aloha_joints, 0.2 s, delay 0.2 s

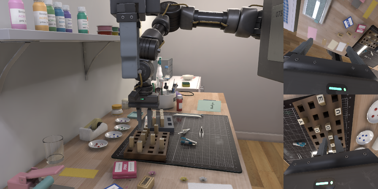R joints 100 16 -127 92 -56 9 -95, 545 -169 801, 0 0 -100, 99 -16 0, 24. L joints 131 28 -128 90 -75 35 144, 559 298 1071, 0 0 -100, 0 -100 0, 110. Torso joints 677. Base. Camera 537 675 1106, 2 -98 -22, -100 -2 -2
[2.287, 0.496, -2.230, 1.570, -1.305, 0.617, 2.518, 1.00, 1.750, 0.278, -2.212, 1.608, -0.975, 0.155, -1.657, 0.22, 0.677, 0.000, 0.000, 0.000]

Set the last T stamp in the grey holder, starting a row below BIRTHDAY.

[2.287, 0.495, -2.230, 1.569, -1.305, 0.617, 2.518, 1.00, 1.739, 0.277, -2.215, 1.603, -0.968, 0.146, -1.661, 0.22, 0.677, 0.000, 0.000, 0.000]
